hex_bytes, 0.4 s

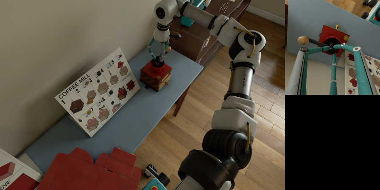R 111 716 694, 0 100 -1, -75 0 -66, 19, tips 0 -17 197, 15 1 197, -10 13 197. Base. Camera 919, 2 85 53, 100 -3 0

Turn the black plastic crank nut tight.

8008047FF7FA80B883CD28067FB80C7F28298007E97E37FB800800800
